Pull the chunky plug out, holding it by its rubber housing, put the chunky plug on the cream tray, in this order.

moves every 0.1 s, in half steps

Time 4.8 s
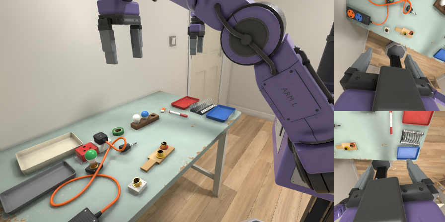C525 R531527487500600500547500588094e610501468 L466515375500600500547500588094e534500335

L501500502 B576498472
B575498473
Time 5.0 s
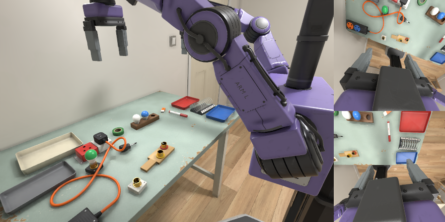C525 R522527498500600500550500586094e601501475 L452515388500600500550500586094e519500346

R503500501 B573498473
B571498474
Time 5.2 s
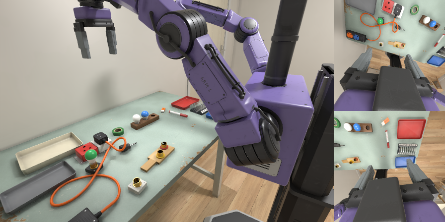C525 R515527509500600500554500584094e592501483 L440515402500600500554500584094e505500357

B567498475
B563499478
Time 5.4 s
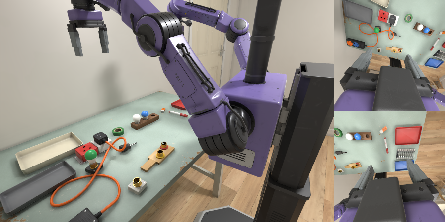C525 R508527519500600500557500582094e584501491 L429515415500600500557500582094e492500368

B558499480
B553499480
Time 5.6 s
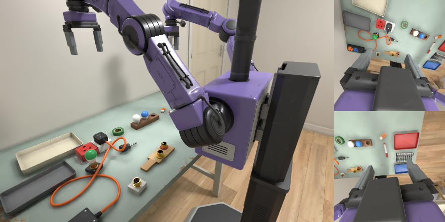C525 R502527528500600500559500581094e577501498 L421515426500600500559500581094e481500378

B548499481
R502498499 L503498498 B541499485
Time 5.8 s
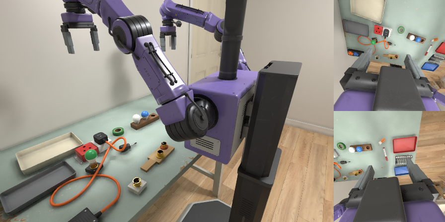C525 R498527535500600500561500579094e572501503 L414515435500600500561500579094e473500386

B535499488
B527500491
